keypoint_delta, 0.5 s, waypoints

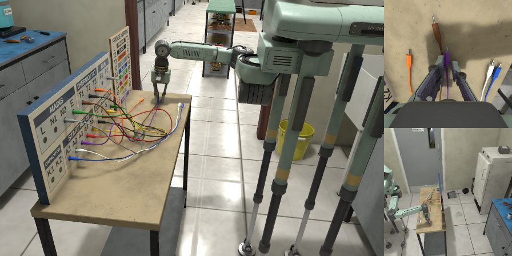R -129 607 1355, -5 100 2, 100 5 -8, 16. Base. Camera 1410, 2 49 87, 100 -4 0

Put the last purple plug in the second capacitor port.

R500505500511502500511499500 B500500500
